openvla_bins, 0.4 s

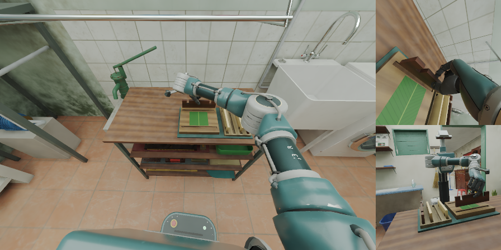R 66 -138 727, 47 58 67, 10 -78 61, 0, tips 21 38 125, 24 60 124, 5 34 76, -9 33 68, -19 34 61. Base. Camera 595, 0 -62 -78

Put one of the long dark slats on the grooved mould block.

128 132 133 127 127 129 0 128 128 128 128 128 128 128 128 128 128 128 128 128 128 128 128 128 128
